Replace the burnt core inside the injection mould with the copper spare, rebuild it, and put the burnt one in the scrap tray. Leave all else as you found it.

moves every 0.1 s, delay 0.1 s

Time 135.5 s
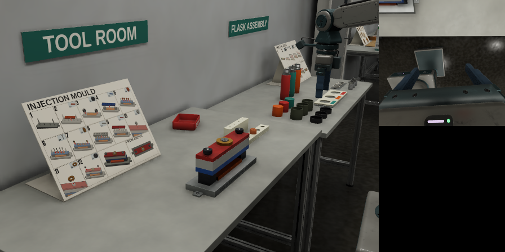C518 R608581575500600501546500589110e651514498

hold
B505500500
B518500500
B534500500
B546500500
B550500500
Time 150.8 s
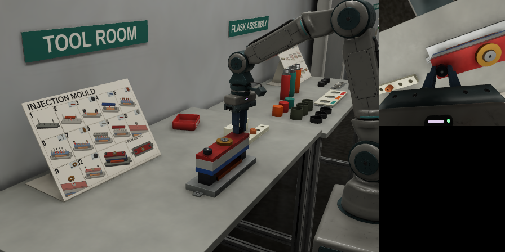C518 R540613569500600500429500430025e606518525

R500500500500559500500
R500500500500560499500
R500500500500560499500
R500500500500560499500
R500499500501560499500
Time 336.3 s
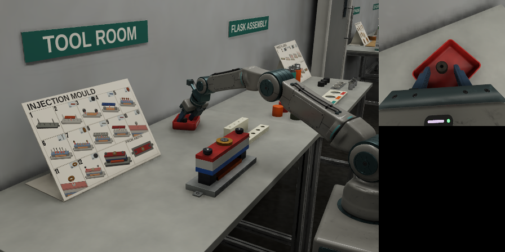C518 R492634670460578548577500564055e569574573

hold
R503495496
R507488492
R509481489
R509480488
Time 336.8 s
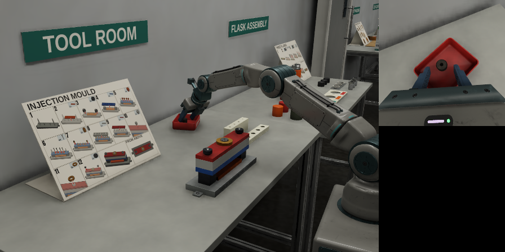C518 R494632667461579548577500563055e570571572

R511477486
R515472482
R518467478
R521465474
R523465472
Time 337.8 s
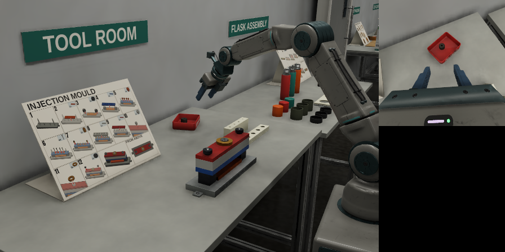C518 R514600643461579548577500563055e588534550

R508490491
hold
hold
hold
hold
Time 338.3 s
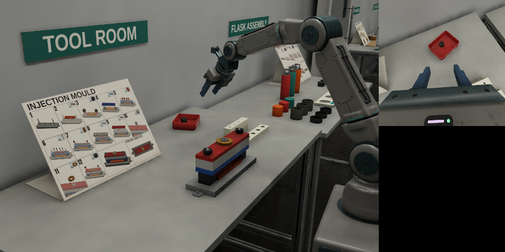C518 R516597640461579548577500563055e592530545

hold
hold
hold
hold
hold
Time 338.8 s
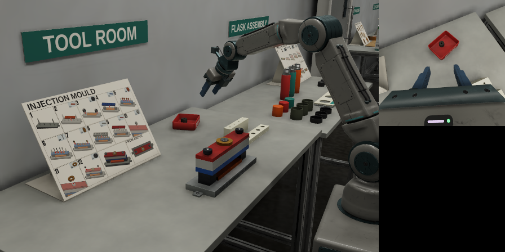C518 R516597640461579548577500563055e592530545

hold
hold
hold
hold
hold
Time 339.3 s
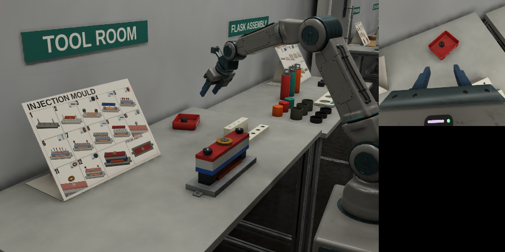C518 R516597640461579548577500563055e592530545

done
